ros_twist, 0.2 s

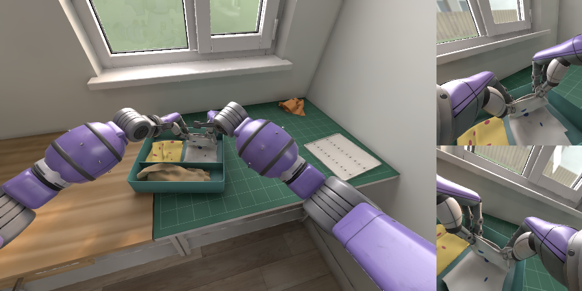R 646 55 99, 17 25 -96, 98 9 19, 0, tips 14 39 126, 19 53 126, 4 53 126, -13 47 122. L 635 140 99, 16 -40 -90, -98 4 -20, 0, tips 15 -40 125, 22 -51 126, 6 -51 127, -13 -47 121. Base. Head 2 45. Camera 169 3 514, 71 3 -71, 4 -100 0

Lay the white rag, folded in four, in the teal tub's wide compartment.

right_twist: {linear: {x: -0.047, y: -0.002, z: -0.035}, angular: {x: -0.02, y: 0.05, z: 0.01}}
right_gripper: {position: 0.000}
right_thumb: {thumb_x: 0.000, thumb_y: 0.000, thumb_z: 0.000}
right_index: {index_x: 0.000, index_y: 0.000, index_z: 0.000}
right_middle: {middle_x: 0.000, middle_y: 0.000, middle_z: 0.000}
right_ring: {ring_x: 0.000, ring_y: 0.000, ring_z: 0.000}
left_twist: {linear: {x: -0.040, y: 0.000, z: -0.037}, angular: {x: 0.00, y: 0.05, z: -0.02}}
left_gripper: {position: 0.000}
left_thumb: {thumb_x: 0.000, thumb_y: 0.000, thumb_z: 0.000}
left_index: {index_x: 0.000, index_y: 0.000, index_z: 0.000}
left_middle: {middle_x: 0.000, middle_y: 0.000, middle_z: 0.000}
left_ring: {ring_x: 0.000, ring_y: 0.000, ring_z: 0.000}
cmd_vel: {linear: {x: 0.000, y: 0.000}, angular: {z: 0.00}}
head: {pan: 0.00, tilt: 0.00}
